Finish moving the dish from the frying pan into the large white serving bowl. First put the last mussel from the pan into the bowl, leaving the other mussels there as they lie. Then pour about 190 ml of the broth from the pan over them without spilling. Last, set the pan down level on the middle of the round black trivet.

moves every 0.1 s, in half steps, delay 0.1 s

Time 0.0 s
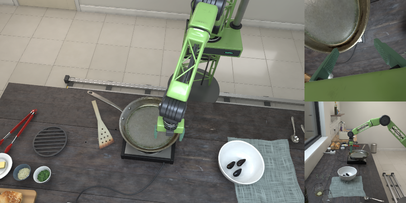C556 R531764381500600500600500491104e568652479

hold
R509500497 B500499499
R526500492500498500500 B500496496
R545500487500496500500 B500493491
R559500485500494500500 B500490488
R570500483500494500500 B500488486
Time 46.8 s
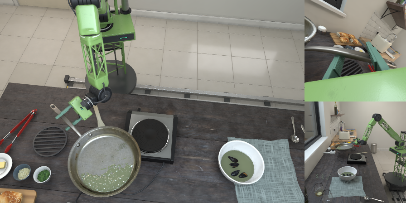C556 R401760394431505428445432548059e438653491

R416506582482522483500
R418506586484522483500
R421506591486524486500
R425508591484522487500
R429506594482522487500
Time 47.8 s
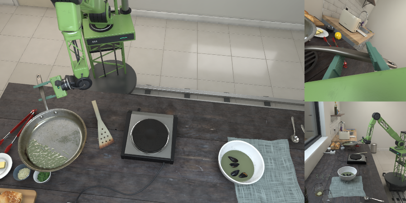C556 R359767443406507465470432567059e419650493

R471532556481512493500
R482534536483506495500
R491530521483502495500
R497524508481502493500
R500514502
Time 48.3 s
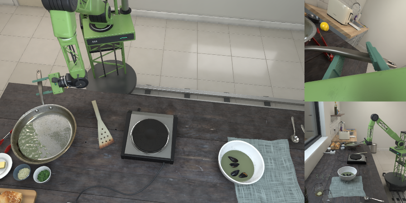C556 R351775457404507475477431569059e413656488

R502504500
hold
R502494500472500500500
hold
R500496498
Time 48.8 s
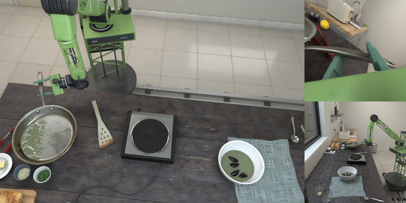C556 R351778457403506475477433571059e413659485

hold
hold
hold
hold
R500496498476500498500
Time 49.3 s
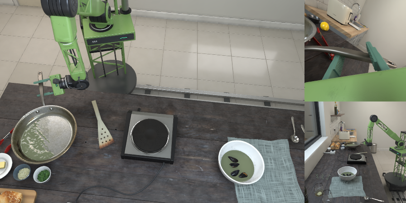C556 R351778457404506474477434571059e413659485

hold
R500494500474498498500
hold
hold
hold
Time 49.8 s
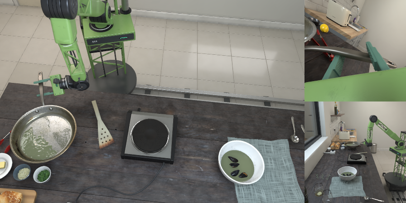C556 R351778457403503475479435573059e413661483

hold
hold
hold
R500496500476502496500
R502494498
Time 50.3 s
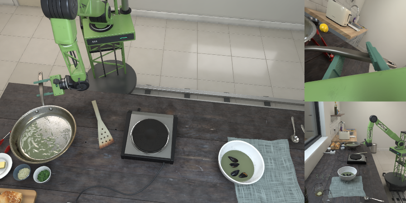C556 R351778457403503475479435573059e413661483

R502494498474498496500
hold
hold
R500494500478500497500
hold
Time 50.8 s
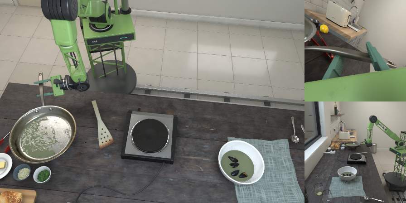C556 R351778457403501475480436574059e413662483

R500494500
hold
hold
R500494500477500494500
R502492500
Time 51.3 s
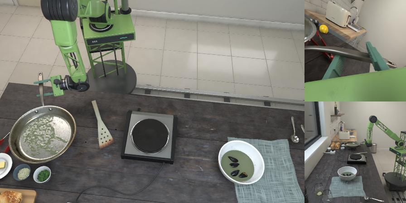C556 R351778457403501475481436574059e413663482

hold
hold
hold
hold
R500494500476500496500
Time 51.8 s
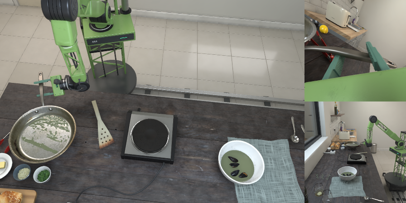C556 R351778457403501475480436575059e413662482

hold
hold
hold
hold
hold
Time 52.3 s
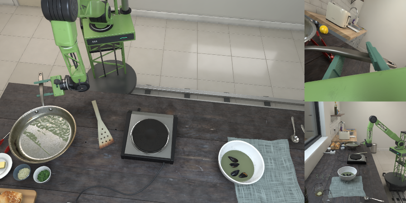C556 R351778457403500474480437575059e413663482

hold
hold
hold
hold
R500500502
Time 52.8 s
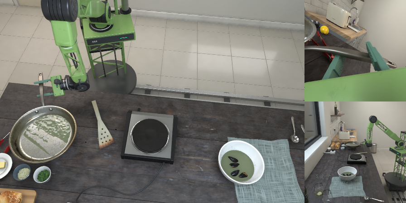C556 R351778457403500474480437575059e413663482

R500506502
R500514502481498495500
R499518504
R497524504483500495500
R497528504
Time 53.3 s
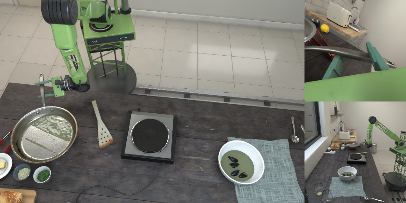C556 R351782457404500474479437575059e413666479

R499526504483500495500
R502520502481500495500
R500514502483500495500
R500512500485500496500
R500504500485500496500
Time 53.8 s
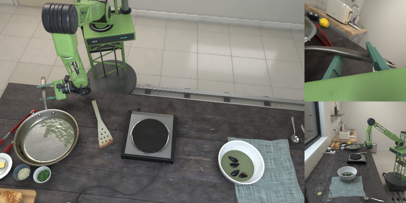C556 R351790458403500475481434573059e412674474

R500500500488500498500
R500498500488500498500
hold
hold
R500498500488500498540
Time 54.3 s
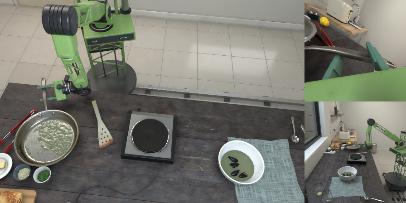C556 R351791458403501474480435573059e412675474

R500502500508500503540
R500502500510500504540
R500502500502500500500
hold
R500500500500500500500
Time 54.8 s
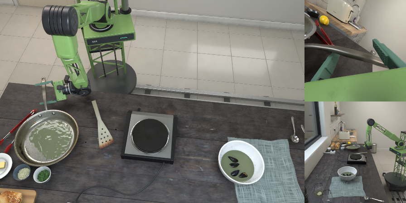C556 R351791458403500474481432570103e412675473

R500498500502500500500
R504498501
R510498504502500500500
R525498506
R543496511
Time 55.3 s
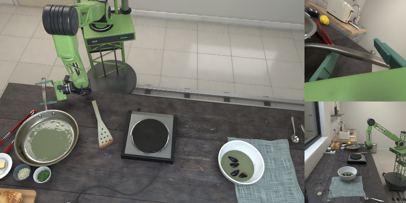C556 R351791458403500474481431570103e413675474

R559494513
R566490516
R566474516
R564458516
R558442515
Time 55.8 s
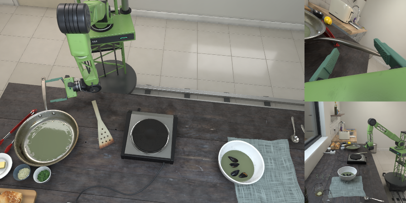C556 R367788462403500474481431569103e428672476

R553436512
R539446510
R525464506
R512484502
hold
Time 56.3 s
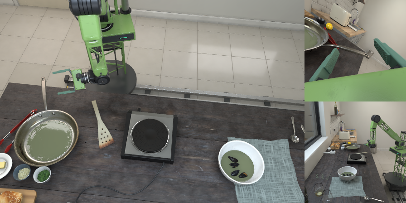C556 R379774465403501474481431570103e440658487

hold
hold
hold
hold
hold
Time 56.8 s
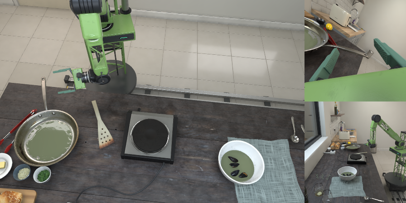C556 R380773466403500474481431570103e440657488

hold
hold
hold
hold
hold
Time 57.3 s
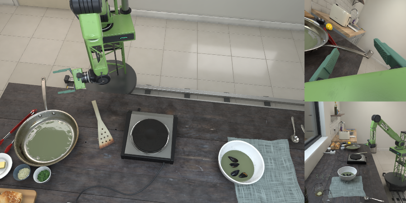C556 R380773466403500474481431570103e440657488

hold
hold
hold
hold
hold
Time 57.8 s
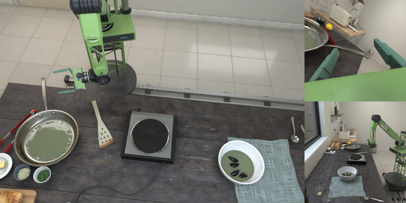C556 R380773466403500474481431570103e440657488

done
